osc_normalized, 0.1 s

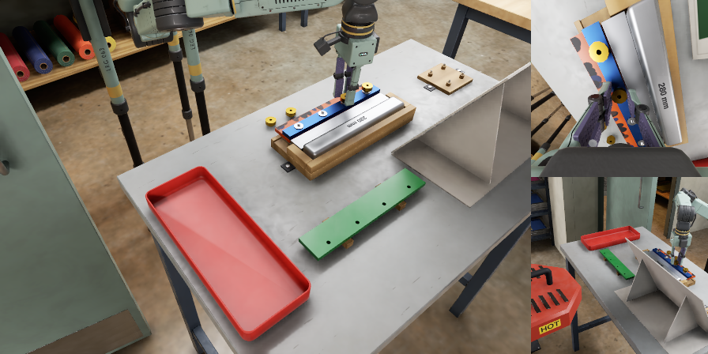R 734 311 71, 0 0 -100, 98 -20 0, 24. Base. Camera 1336 -186 603, -62 30 -73, 45 89 -1

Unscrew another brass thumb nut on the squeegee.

[0.000, 0.000, 0.000, 0.000, 0.000, 0.094, 0.75, 0.000, 0.000, 0.000]
